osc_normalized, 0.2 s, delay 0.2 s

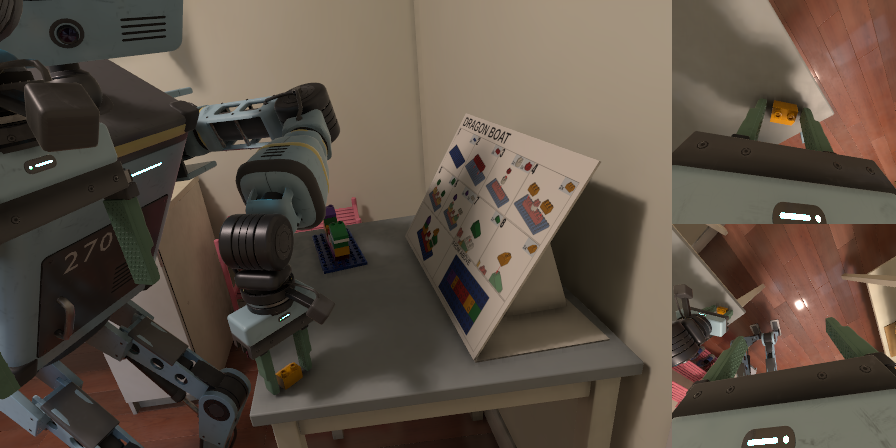R 443 -303 282, 0 0 -100, 0 -100 0, 110. L 445 -77 16, -1 0 -100, -49 -87 0, 48. Base. Camera 709 -466 423, -35 86 -39, 94 31 -15

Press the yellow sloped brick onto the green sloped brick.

[0.000, 0.000, 0.000, 0.000, 0.000, 0.000, -1.00, 0.000, 0.000, 0.000, 0.000, 0.000, 0.000, 0.70, 0.000, 0.000, 0.000]
